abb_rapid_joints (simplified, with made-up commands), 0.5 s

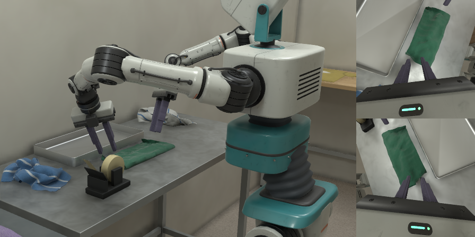R joints 105 29 -122 81 -50 54 -23, 528 -84 883, -3 42 -91, 83 -49 -25, 36. L joints 107 41 -126 82 -48 58 -33, 526 185 881, -2 -42 -91, -82 -51 25, 36. Torso joints 336. Base. Camera -536 1354 1446, 53 -80 -28, -82 -57 3
T_ROB_R: MoveAbsJ [104.8,29.2,-121.8,81.2,-49.6,54.1,-22.8], v10, fine, tool0;
T_ROB_R: g_MoveTo 36.0;
T_ROB_L: MoveAbsJ [107.1,41.2,-125.7,82.4,-48.0,57.6,-33.3], v10, fine, tool0;
T_ROB_L: g_MoveTo 36.1;
Set_torso [336.0];
Set_base [0.0,0.0,0.0];

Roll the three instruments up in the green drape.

T_ROB_R: MoveAbsJ [104.9,23.4,-120.7,78.5,-53.5,61.2,-33.5], v50, fine, tool0;
T_ROB_L: MoveAbsJ [107.9,36.3,-125.2,82.3,-53.5,62.6,-42.1], v40, fine, tool0;
Set_base [0.1,-0.1,0.0];
